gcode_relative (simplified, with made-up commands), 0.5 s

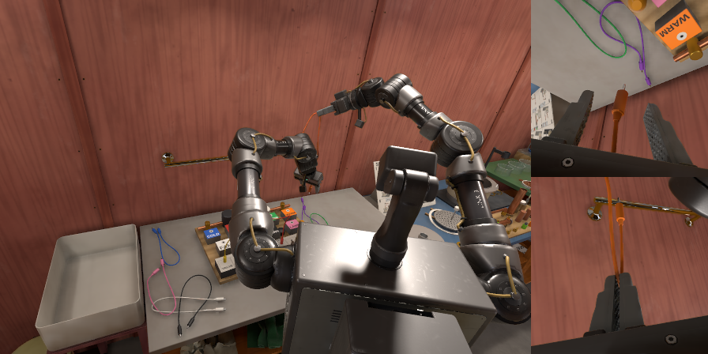R 678 125 576, 39 75 -54, -89 45 -1, 3. L 698 114 232, 47 -21 -85, 41 91 0, 56. Camera -417 213 922, 86 8 -51, 13 -99 7

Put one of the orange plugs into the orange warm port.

T1 G91 G1 X0.0 Y0.0 Z0.0 A0.0 B0.0 C0.0 S0.0
T2 G91 G1 X-0.4 Y-0.6 Z0.4 A0.0 B0.0 C0.0 S7.6
